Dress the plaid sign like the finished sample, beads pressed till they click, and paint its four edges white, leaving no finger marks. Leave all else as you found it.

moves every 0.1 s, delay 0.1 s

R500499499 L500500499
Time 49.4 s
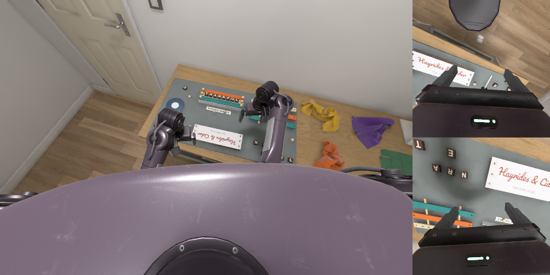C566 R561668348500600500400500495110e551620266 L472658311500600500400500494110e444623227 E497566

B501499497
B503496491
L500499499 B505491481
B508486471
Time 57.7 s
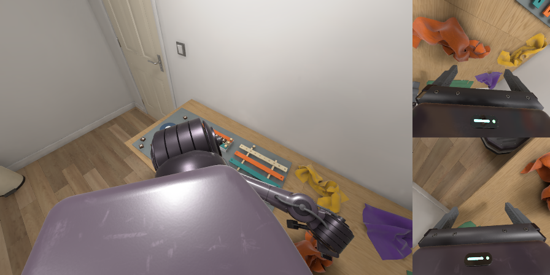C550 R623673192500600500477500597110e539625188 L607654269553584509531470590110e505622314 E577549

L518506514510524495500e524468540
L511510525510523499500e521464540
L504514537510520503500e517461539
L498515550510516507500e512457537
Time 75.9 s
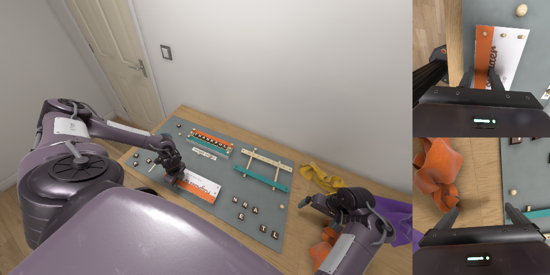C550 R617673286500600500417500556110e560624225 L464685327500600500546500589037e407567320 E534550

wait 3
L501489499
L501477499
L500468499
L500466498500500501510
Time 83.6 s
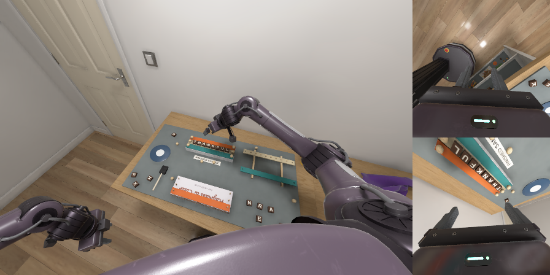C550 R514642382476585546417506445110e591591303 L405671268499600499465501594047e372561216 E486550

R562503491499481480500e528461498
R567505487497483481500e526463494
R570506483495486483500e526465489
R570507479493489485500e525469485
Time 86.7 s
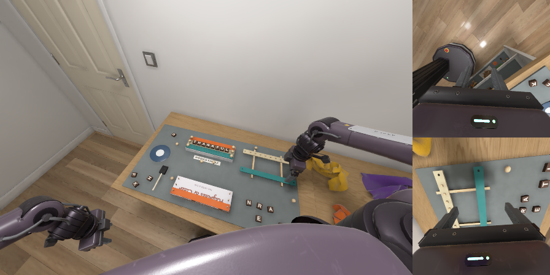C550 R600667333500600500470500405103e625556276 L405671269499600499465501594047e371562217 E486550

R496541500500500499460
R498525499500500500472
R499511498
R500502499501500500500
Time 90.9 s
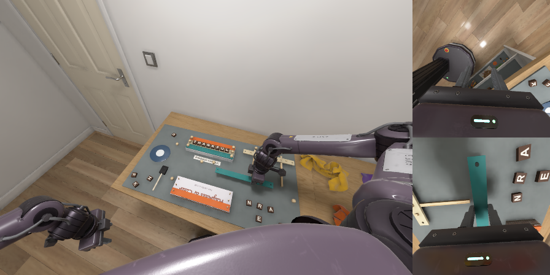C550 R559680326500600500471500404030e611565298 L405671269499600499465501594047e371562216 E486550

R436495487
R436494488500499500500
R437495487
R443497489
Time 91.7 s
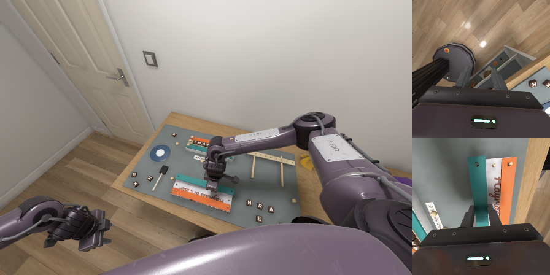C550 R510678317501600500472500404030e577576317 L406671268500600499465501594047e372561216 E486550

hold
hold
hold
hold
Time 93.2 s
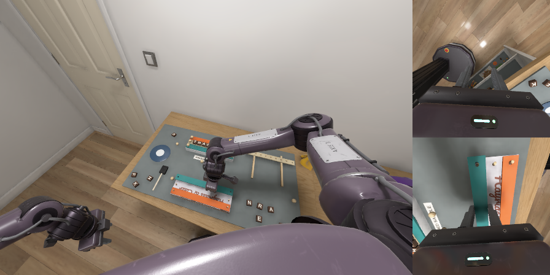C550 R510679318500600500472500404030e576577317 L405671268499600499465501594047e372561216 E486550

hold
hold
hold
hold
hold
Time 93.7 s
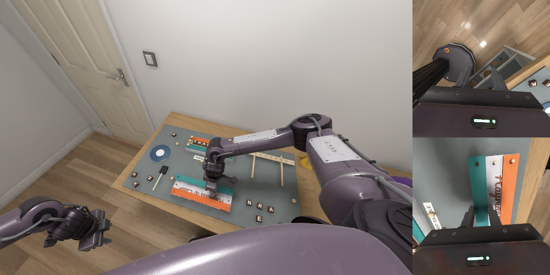C550 R510680318500600500472500404030e576577317 L406671268499600499465501594047e372561216 E486550

hold
R501501499
R501503499
R500504499
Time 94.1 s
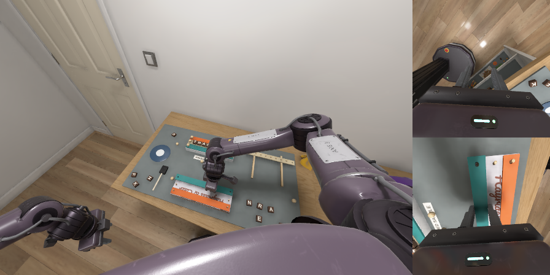C550 R510680318500600500472500404030e576577317 L405671268499600499465501594047e372561216 E486550

R500504499
R501504499
R501499499
hold
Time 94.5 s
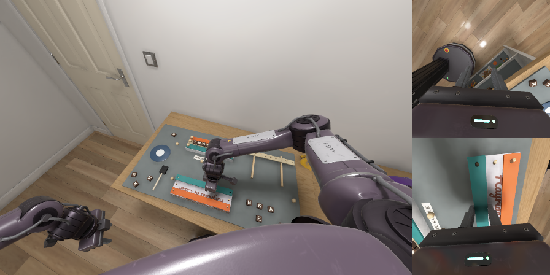C550 R509681318500600500472500404030e575578318 L405671269499600499465501594047e372562217 E486550

hold
hold
hold
hold
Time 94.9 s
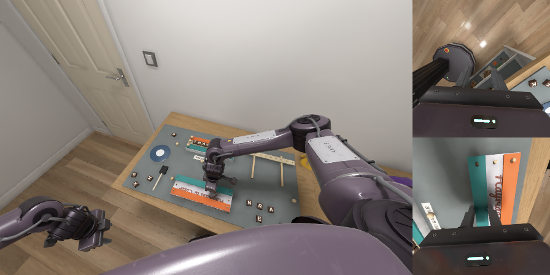C550 R509681318500600500472500404030e576578317 L406671268499600499465501594047e372561216 E486550

R502496499
R502493500
R501491500
R501491499
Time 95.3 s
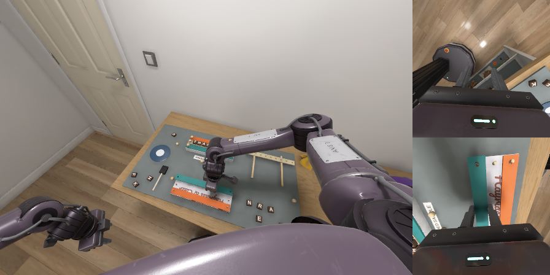C550 R510679318500600500472500404030e576577317 L405671268499600499465501594047e372561216 E486550

hold
hold
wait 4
R501500499
R501502499
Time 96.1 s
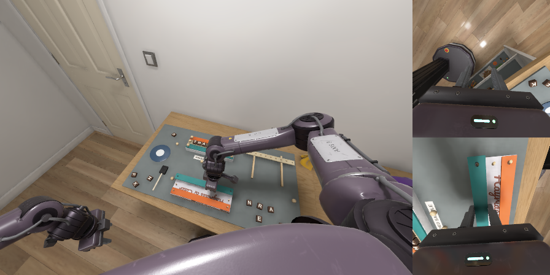C550 R510677318500600500472500404030e577576317 L405671268499600499465501594047e372561216 E486550

R502504499
R502505499
R502505500
R501505500
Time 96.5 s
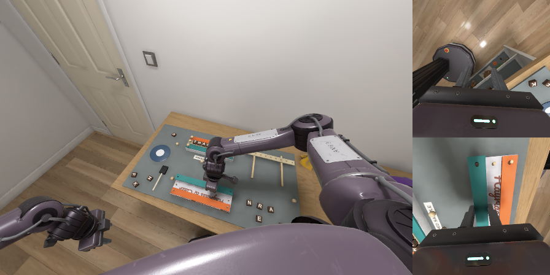C550 R510679318500600500472500404030e576577317 L406671268499600499465501594047e372561216 E486550

R501504499
R501504499
R501505499
R501505499
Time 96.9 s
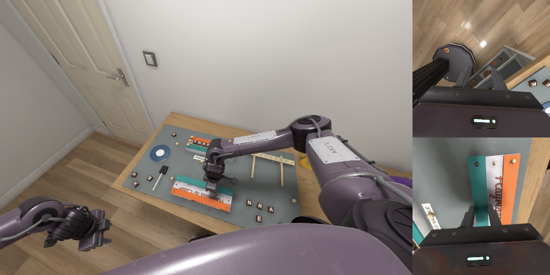C550 R510681318500600500472500404030e576578317 L406671268499600499465501594047e372561216 E486550

R501505499
R501504500
R501504500
R501504499
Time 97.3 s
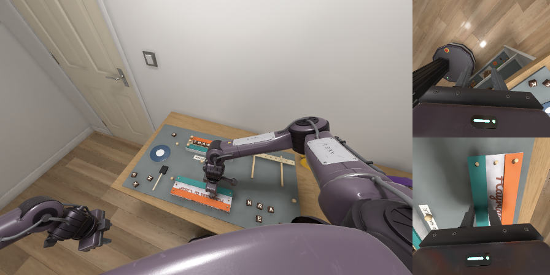C550 R510684318500600500472500404030e575579317 L405671268499600499465501594047e372561216 E486550

R501503499
hold
hold
hold
R501500499500500500510
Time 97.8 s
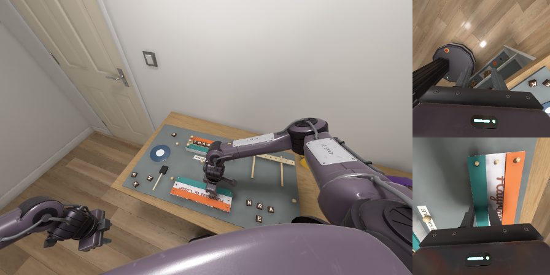C550 R510685318500600500472500404030e575580316 L405671268499600499465501594047e372561216 E486550

R501500499500500500507
hold
hold
hold
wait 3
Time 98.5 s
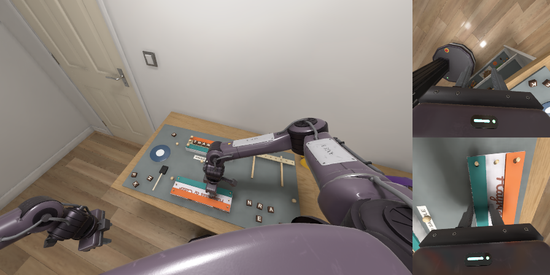C550 R510685318500600500472500404037e575580316 L405671268499600499465501594047e372561216 E486550

R501488500
R503478501
R514475505
R529478511500501500510e525481497
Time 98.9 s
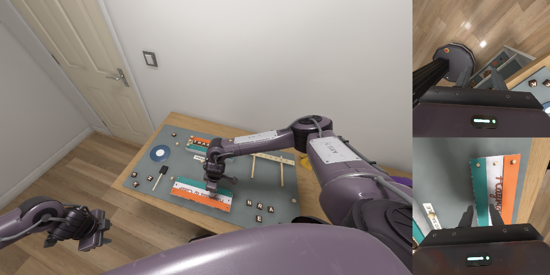C550 R511679318500600500472500404037e577578317 L406671268500600499465501594047e372561216 E486550

R545489520
R557500526
R562505528
R562505528
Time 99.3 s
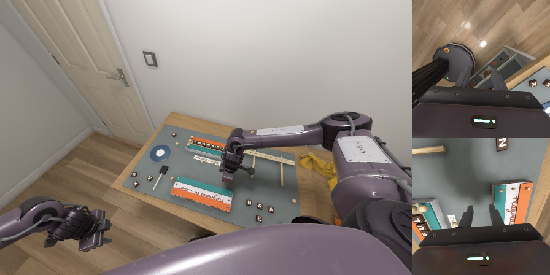C550 R531676328500600500471500404037e592571312 L406671268499600499465501594047e372562216 E486550

R562505528e528488482
R562505528e522490484
R561504529e517493486
R561505527500501500500e512496489
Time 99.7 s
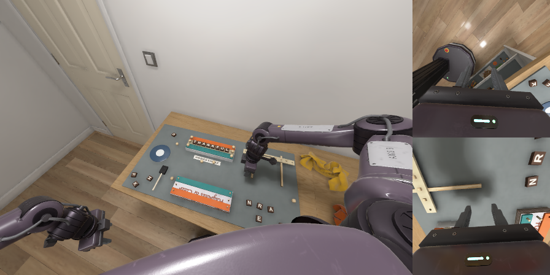C550 R558678341500600500471500404047e605566304 L405671268499600499465501594047e371562216 E486550

R561505528e508497492
R561505528e502499498
R561504528e498500501
R560504527
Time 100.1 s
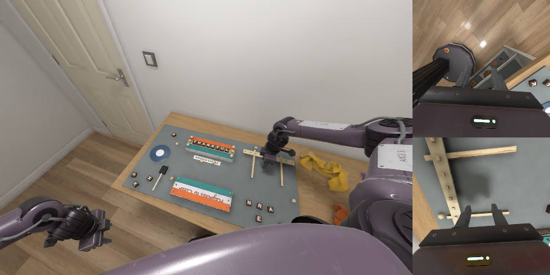C550 R585681353500600499471499404047e609565300 L405671268499600499465501594047e371562216 E486550

R554505525
R545506521
R527506512501501499500
R510505504
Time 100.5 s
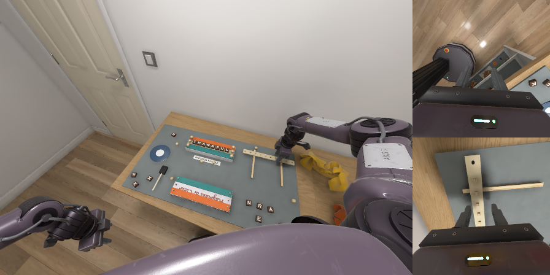C550 R607684364500600499471499404047e604568303 L405671268499600499465501594047e371561216 E486550

hold
hold
hold
hold
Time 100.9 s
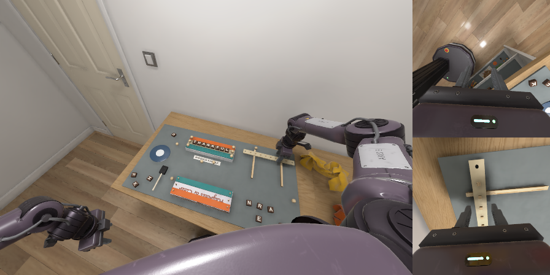C550 R608685364500600500470500405047e603570304 L405671268499600499465501594047e371561216 E486550

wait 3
R499499498
R499499498
hold
hold
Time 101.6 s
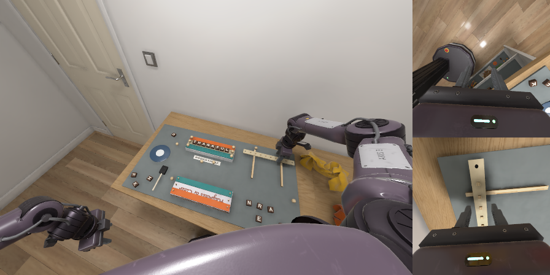C550 R608685364500600500470500405047e603570304 L405671268499600499465501594047e371562216 E486550

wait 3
R499504500
R498509501
R498510500
R499508500
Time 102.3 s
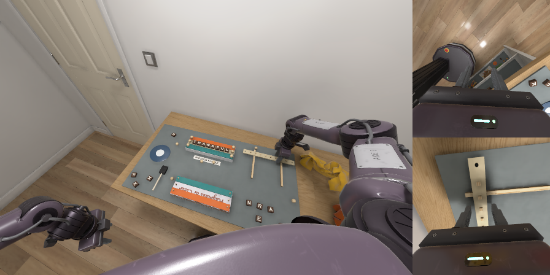C550 R608688365500600500470500405047e602571305 L405671268499600499465501594047e371562216 E486550

R500505499
hold
hold
R500498499500500500460
R500499499500500500460
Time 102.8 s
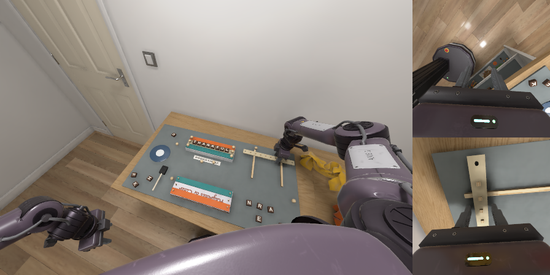C550 R608690365500600500470500405047e600573305 L405671268499600499465501594047e371561216 E486550

R499499499500500500460
hold
R500499498500500500462
hold
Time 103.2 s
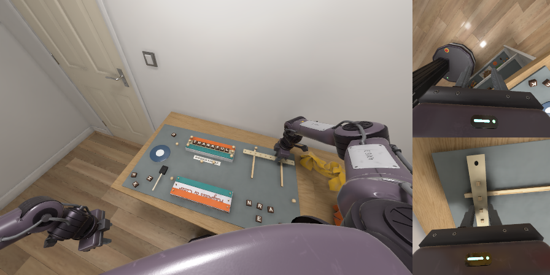C550 R608690365500600500470500405030e600573306 L405671268499600499465501594047e371562216 E486550

hold
R500499499
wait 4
R500492499
R498484498
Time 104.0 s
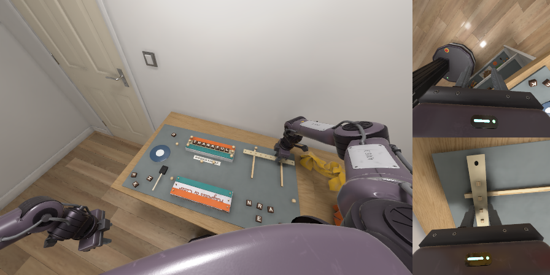C550 R608689365500600500470500405030e600573306 L405671268499600499465501594047e371561216 E486550

R489478493
R478475486
R464476478e518482488
R452481472e514486489
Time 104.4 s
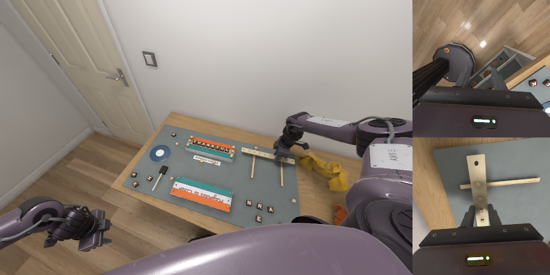C550 R603681362500600500470500405030e606567302 L405671268499600499465501594047e371561216 E486550

R445488469e508493493
R443495469e501498499
R443498469
R443500468500499501500
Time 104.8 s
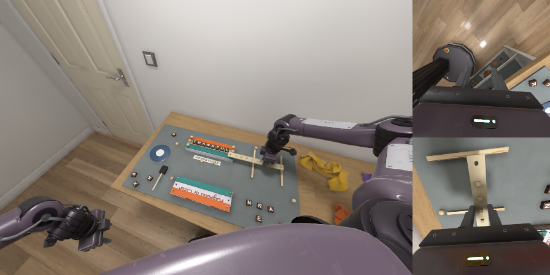C550 R577676348501600500470500405030e611562298 L405671269499600499465501594047e371562216 E486550

R444500468
R444500468
R444499469e478508519
R444500468e473508522
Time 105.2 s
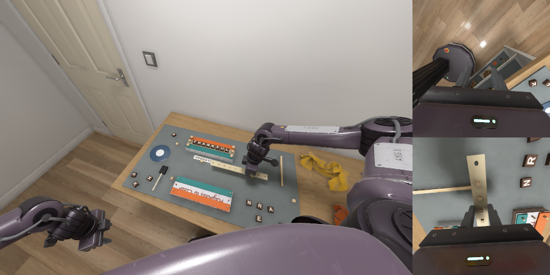C550 R552676335500600500470500404030e607565302 L405671268499600499465501594047e371562216 E486550

R444500469
R444500468
R444499468
R446500469
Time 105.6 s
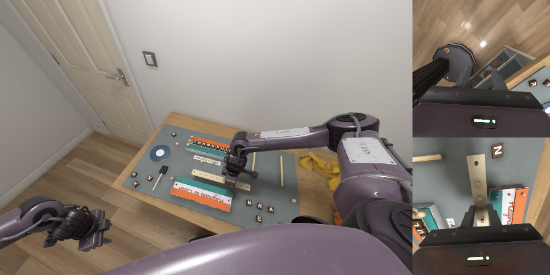C550 R527676321500600500471500404030e595570311 L405671268499600499465501594047e372561216 E486550

R452502473e454513516
R460504477
R477505486
R493507494
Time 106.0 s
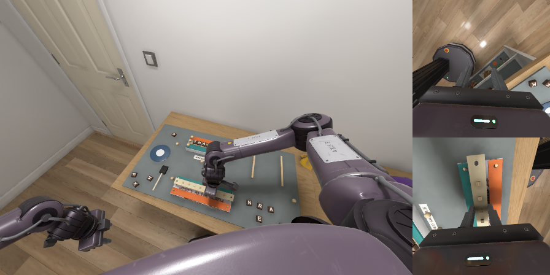C550 R508677310500600500471500404030e576577317 L406671268500600499465501594047e372561216 E486550

hold
R502501500
R501500500500500500500
hold
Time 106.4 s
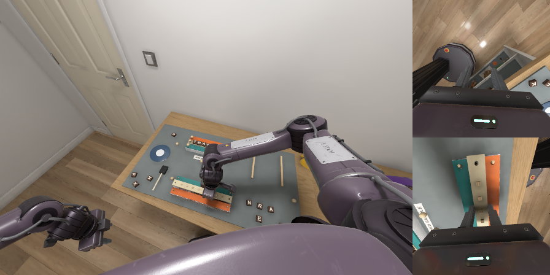C550 R507679310500600500471500404030e574578317 L405671268499600499465501594047e371561216 E486550

hold
hold
hold
hold
hold
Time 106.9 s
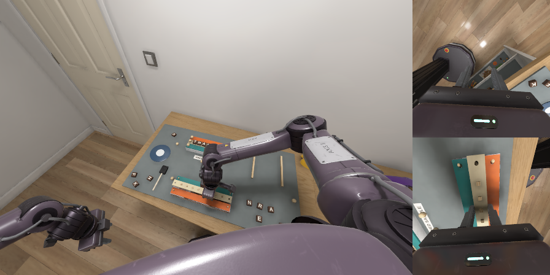C550 R507679310500600500471500404030e574578318 L406671268499600499465501594047e372561216 E486550

hold
R502499500
hold
hold
hold
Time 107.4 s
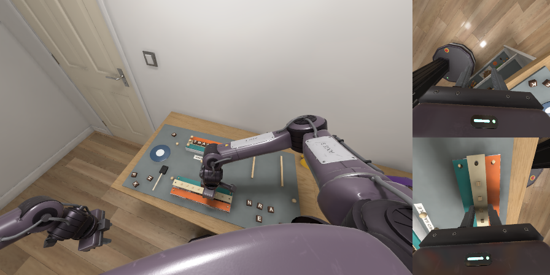C550 R507679310500600500471500404030e574578317 L406671268499600499465501594047e372561216 E486550

R502501499
R502503500
R502505500
R502505500
R502505499
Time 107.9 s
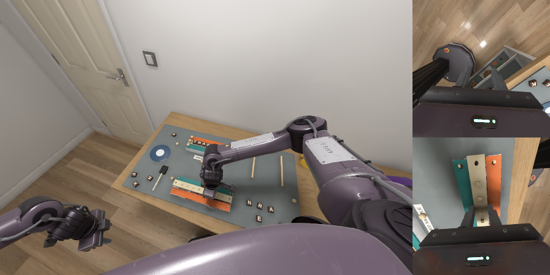C550 R507680310500600500470500404030e574579317 L406671268499600499465501594047e372561216 E486550

R502505499
R502505499500500499500
R502505500
R501504500
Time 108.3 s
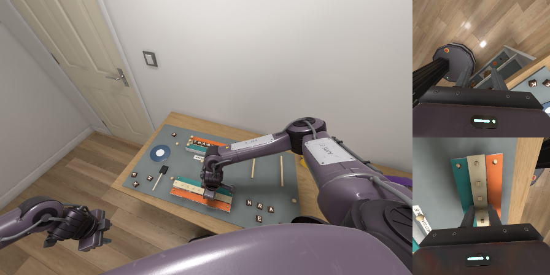C550 R507683310500600500471500404030e574580317 L406671268499600499465501594047e372561216 E486550

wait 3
R501499499500500500510
R501499499500500500507
hold
hold
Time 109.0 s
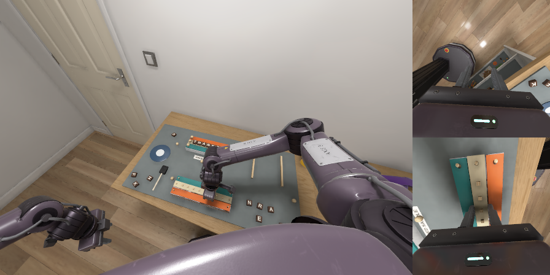C550 R508684310501600500471500404030e573581317 L406671268499600499465501594047e372561216 E486550

R501500499
hold
hold
hold
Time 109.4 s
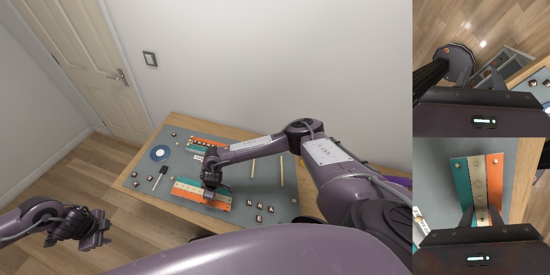C550 R508684310501600500471500404037e573581317 L406671268499600499465501594047e372561216 E486550

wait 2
R501489499
R503479498
R512475495500500499500
R525478490499500496500
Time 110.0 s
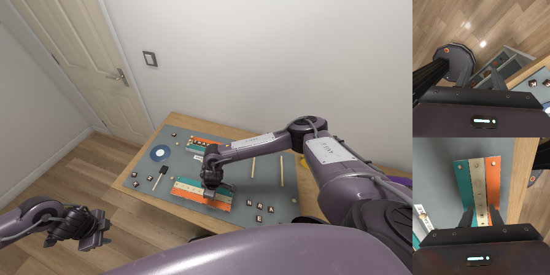C550 R508678309501600500471500404037e574579317 L406671268499600499465501594047e372561216 E486550

R541490483498499493500
R555503478498499491500e526495492
R561508475498499491500e527496489
R562508475497499490500e527496488
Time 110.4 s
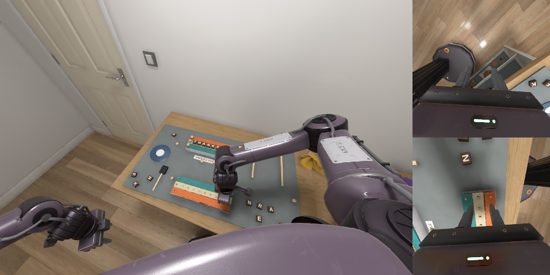C550 R525675303510599498472501404037e584575315 L406671268500600499465501594047e372561216 E486550

R561508474497499490500
R560508474497499490500
R561508475497499490500
R561507475497499490500
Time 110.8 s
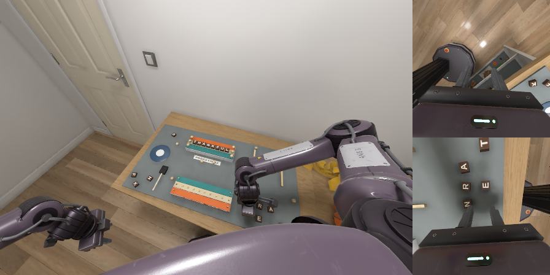C550 R554679291527596493474501403037e596574308 L405671269499600499465501594047e372562216 E486550

R561507475497499490500e523495482
R559508475497499490500e521495482
R553508478498499491500e518496483
R544508482498499493500
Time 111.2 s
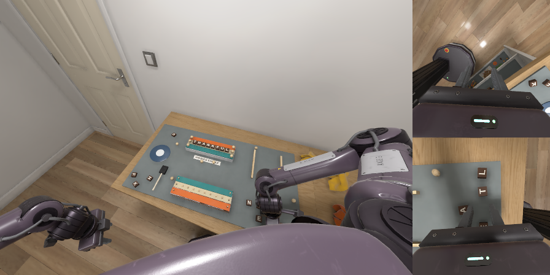C550 R580683280541591490475500403037e607573300 L405671269499600499465501594047e371562216 E486550

R526507489499499496500
R509505496
hold
hold
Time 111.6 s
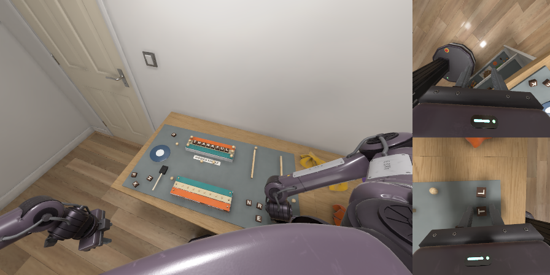C550 R590686277545589489477500403037e611572295 L405671269499600499465501594047e371562217 E486550

R500500499
hold
hold
hold
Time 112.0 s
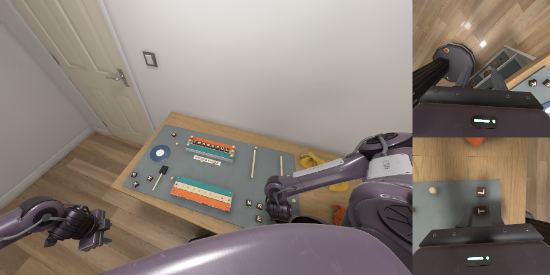C550 R590686277545589489477500403037e611572295 L405671269499600499465501594047e371562217 E486550

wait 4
R500500499
R499500499
hold
hold
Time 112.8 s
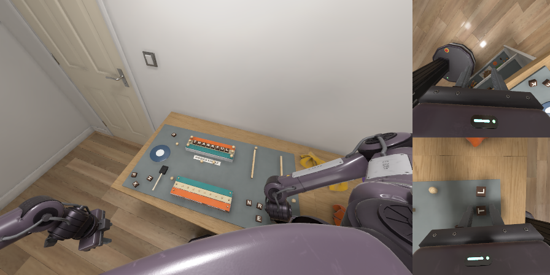C550 R589686277545589489477500403037e611572296 L405671269499600499465501594047e371562217 E486550

hold
R500507500
R498514501
R498514501e494511502
R500510500e497510497
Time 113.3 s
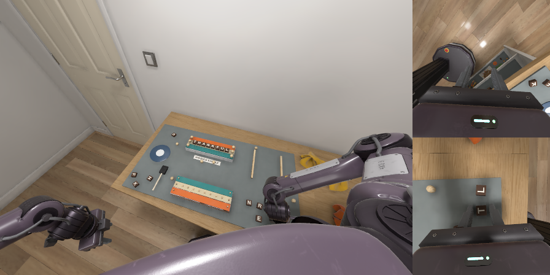C550 R589688277545588489476500403037e609574297 L405671269499600499465501594047e371562217 E486550

R501505499500500500500
hold
R500500499
R500500499500500500463
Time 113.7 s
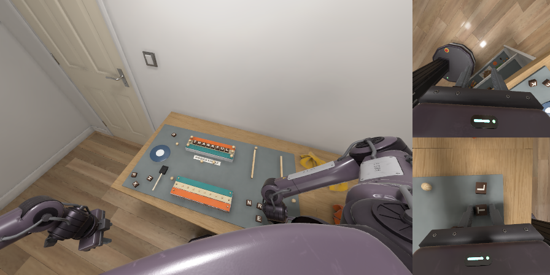C550 R589692277546588489476500403037e609577296 L405671269499600499465501594047e371562216 E486550

hold
hold
hold
hold
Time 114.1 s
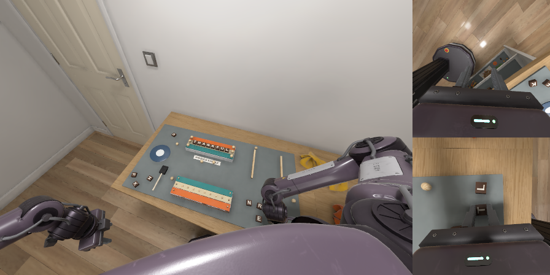C550 R589692277546588489476500403025e609577296 L405671269499600499465501594047e371562217 E486550

hold
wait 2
R500491500
R499483500500498501500
R493480502497491504500
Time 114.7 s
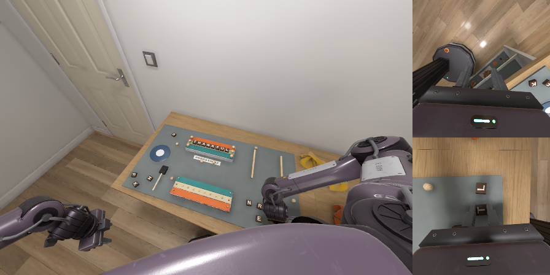C550 R589689277545588489477500403025e609576296 L405671269499600499465501594047e371562216 E486550

R485481506493482508500
R475486511490469512500
R466493514488459516500
R462496515489455518500
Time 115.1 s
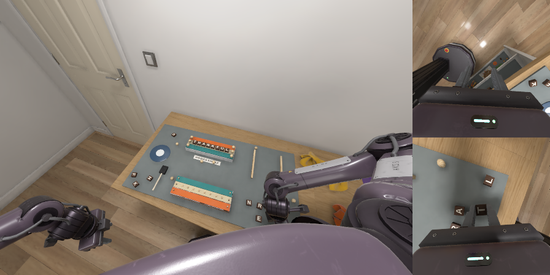C550 R580682281535593493514487402025e613570294 L405671269499600499465501594047e371562217 E486550

R462497516491453518500
R463496516494452517500
R463495515497451516500
R462495515500451515500
